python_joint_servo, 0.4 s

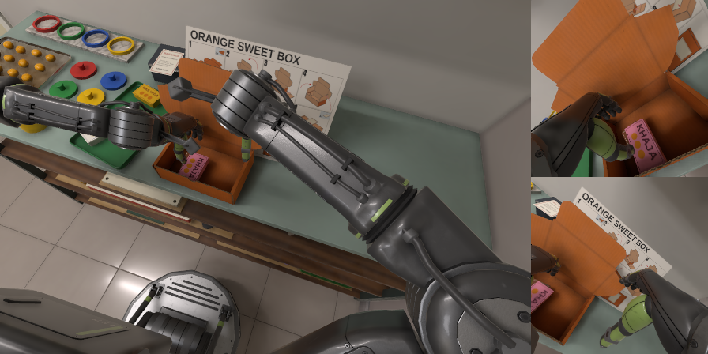R joints 134 43 -117 111 86 -67 69, 495 -163 1088, 1 1 -100, 100 -1 1, 96, tips 15 -13 123, 21 105 124, 4 107 125, -12 107 122, -28 101 104. L joints 95 22 -93 107 56 -82 85, 495 10 956, 1 -1 -100, -100 5 -1, 64, tips 15 -7 124, 21 -86 125, 4 -87 125, -13 -87 122, -27 -89 109. Torso joints 382. Base. Camera 184 -249 1510, 46 7 -89, 28 -96 6
right.servo_j([2.337, 0.743, -2.043, 1.944, 1.500, -1.171, 1.206])
right.gripper.move(0.096)
right.move_thumb(0.015, -0.013, 0.123)
right.move_index(0.021, 0.105, 0.124)
right.move_middle(0.004, 0.107, 0.125)
right.move_ring(-0.012, 0.107, 0.122)
right.move_little(-0.028, 0.101, 0.104)
left.servo_j([1.655, 0.392, -1.628, 1.872, 0.982, -1.438, 1.485])
left.gripper.move(0.064)
left.move_thumb(0.015, -0.007, 0.124)
left.move_index(0.021, -0.086, 0.125)
left.move_middle(0.004, -0.087, 0.125)
left.move_ring(-0.013, -0.087, 0.122)
left.move_little(-0.027, -0.089, 0.109)
torso.move(0.382)
base.move(0.000, 0.000, 0.000)

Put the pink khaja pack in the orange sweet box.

right.servo_j([2.336, 0.740, -2.042, 1.943, 1.500, -1.172, 1.208])
right.move_index(0.022, 0.106, 0.124)
right.move_ring(-0.012, 0.107, 0.121)
right.move_little(-0.029, 0.104, 0.102)
left.servo_j([1.655, 0.397, -1.628, 1.876, 0.981, -1.438, 1.484])
